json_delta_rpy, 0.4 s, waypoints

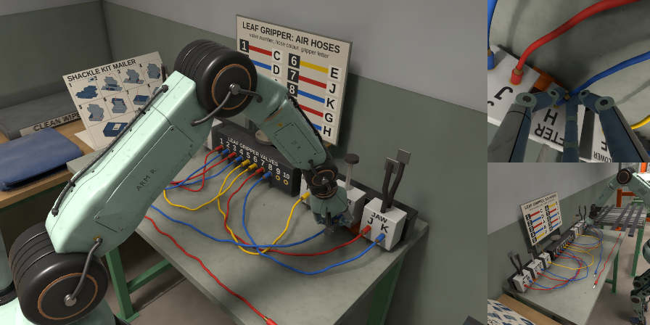R 618 -88 54, 46 0 -89, -10 99 -5, 4, tips 0 -15 147, 4 6 144, -3 7 143. Base. Camera -113 -495 752, 58 60 -54, 72 -70 0

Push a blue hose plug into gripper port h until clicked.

{"arm": {"position": {"x": 10.8, "y": 0.1, "z": 0.8}, "rotation": {"roll": -0.1, "pitch": -0.3, "yaw": 0.3}, "grip": 0.22, "thumb": {"thumb_x": 0.0, "thumb_y": 31.8, "thumb_z": -20.8}, "index": {"index_x": -28.6, "index_y": -20.7, "index_z": -30.5}, "middle": {"middle_x": 26.7, "middle_y": -21.0, "middle_z": -27.1}}, "base": {"forward": 0.3, "left": 0.2, "turn_left": 0.0}}
